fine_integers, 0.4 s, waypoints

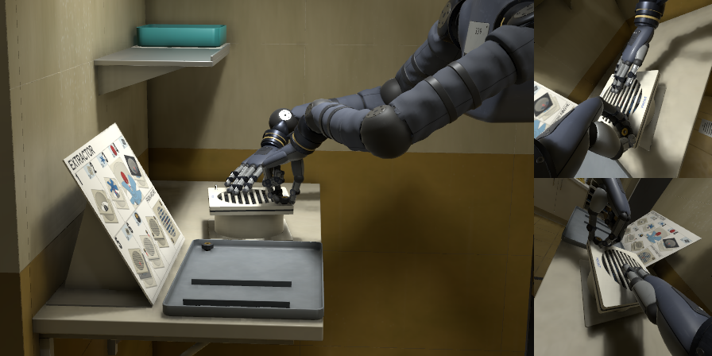R 521 -298 52, 5 20 -98, 61 77 19, 29, tips 56 104 74, 27 143 97, 4 153 103, -17 144 99, -40 123 85. L 489 -134 99, 1 0 -100, -75 66 -1, 15, tips 22 -31 124, 23 -61 126, 5 -60 125, -10 -40 59, -21 -40 54. Camera 710 1782 563, -9 -97 -21, -100 9 1
52136,-29839,5242,-10102,-29379,-3283,2901,5580,10390,7437,2663,14323,9704,445,15258,10289,-1746,14393,9897,-3990,12252,8479,48917,-13387,9869,-12939,28591,-107,1460,2150,-3085,12387,2348,-6131,12583,549,-5960,12518,-966,-3973,5906,-2109,-3962,5361

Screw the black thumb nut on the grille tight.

51817,-30012,4204,-10162,-29072,-2604,1412,5532,10454,7363,2665,14293,9704,245,13958,11489,-1847,14502,9586,-3981,12294,8551,48897,-13506,9801,-9275,30111,-51,75,1650,-6185,10987,2086,-4280,11861,515,-4573,11823,-969,-4074,5687,-2097,-4042,5240
